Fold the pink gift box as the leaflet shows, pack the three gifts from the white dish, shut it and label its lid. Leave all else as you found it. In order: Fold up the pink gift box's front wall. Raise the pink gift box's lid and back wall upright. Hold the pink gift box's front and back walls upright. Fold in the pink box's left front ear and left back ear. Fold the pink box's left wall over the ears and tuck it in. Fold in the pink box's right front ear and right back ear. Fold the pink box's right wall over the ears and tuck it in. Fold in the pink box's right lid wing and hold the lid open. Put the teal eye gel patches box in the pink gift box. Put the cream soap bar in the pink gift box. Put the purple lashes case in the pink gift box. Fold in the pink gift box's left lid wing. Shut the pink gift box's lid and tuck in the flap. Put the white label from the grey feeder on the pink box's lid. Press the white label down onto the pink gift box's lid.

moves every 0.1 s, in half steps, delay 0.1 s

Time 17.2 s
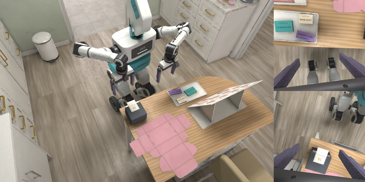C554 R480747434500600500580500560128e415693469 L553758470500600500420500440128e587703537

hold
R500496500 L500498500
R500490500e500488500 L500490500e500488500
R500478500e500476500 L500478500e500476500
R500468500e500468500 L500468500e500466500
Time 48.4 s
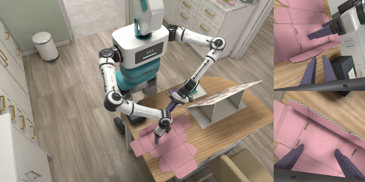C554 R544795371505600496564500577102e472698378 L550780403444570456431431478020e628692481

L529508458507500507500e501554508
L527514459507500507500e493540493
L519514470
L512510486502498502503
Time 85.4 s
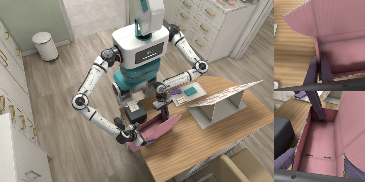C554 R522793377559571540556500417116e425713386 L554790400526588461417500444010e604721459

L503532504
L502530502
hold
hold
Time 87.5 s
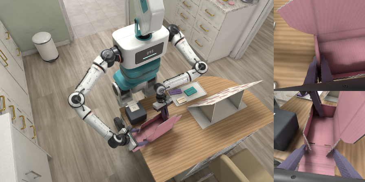C554 R512790370559570540556500417082e420712388 L555793400526588461417500444009e604722459

R502500502500500500490
R502502502500500500490
R502502500500500500490
R502500500500500500490e502492498
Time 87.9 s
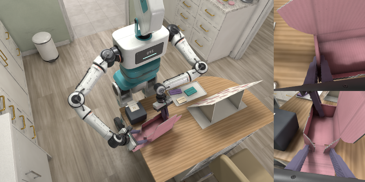C554 R512790370559571539556500417068e420712388 L555793400526588461417500444009e604722459

R502500500500500500482
hold
hold
R502502502498500498487
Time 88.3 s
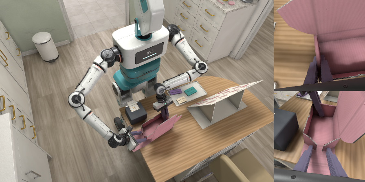C554 R512790370559571539556500417045e420711387 L555793400526588461417500444009e604722459

R509502505491500493500
R517500507482500487500
R526498512475500482500
R533498515473500482500
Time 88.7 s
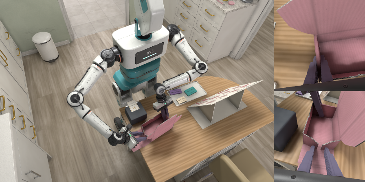C554 R514790371562570534556491417032e418711389 L555793400526588461417500444009e604722459

R538498520482500487500
R539498524491500493500
R537500524
R532500521500498498528
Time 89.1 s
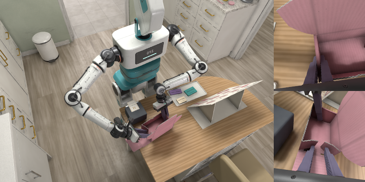C554 R522790375569568524554473420032e415711390 L555793400526588461417500444009e604722459

R518500511
R507500505500500500500
hold
hold
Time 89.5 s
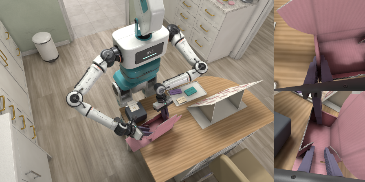C554 R526790378569568524554473420032e417712389 L555793400526588462417500444009e604722459

hold
R498500498
R496486499
R491468497500500500497
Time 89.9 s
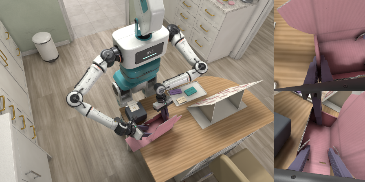C554 R526790378569568524554473420059e417712389 L555793400526588461417500444009e604722459

R488448492
R485438482500500500496
R484434456502500500500
R483438434502498502500
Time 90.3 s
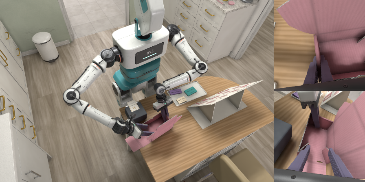C554 R523780376569568524554473420060e413708391 L555793400526589461417500444009e604722459

R462458431497488507491e514482487
R443476439491476510482e516482487
R439490462482462513500
R444498483472450513491
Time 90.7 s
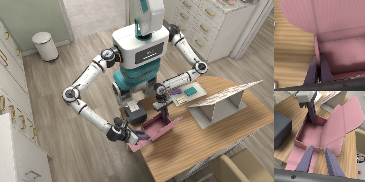C554 R515770362564571529563474427037e415704389 L555793400526588461417500444009e604722459

R450500492467444512500
R454500494467444512492
R456502491466446514500
R456502489466446512494
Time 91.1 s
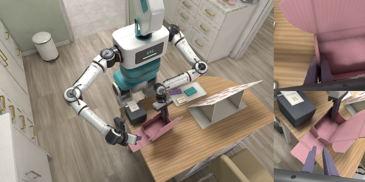C554 R503769359544584533588468464020e418702387 L555793400526588461417500444009e604722459

R457504485467444512500
R458506481467444512495
R460506478467446512500 L500496500497500507500
R460510478467446512500e492486503 L500488500492500514500
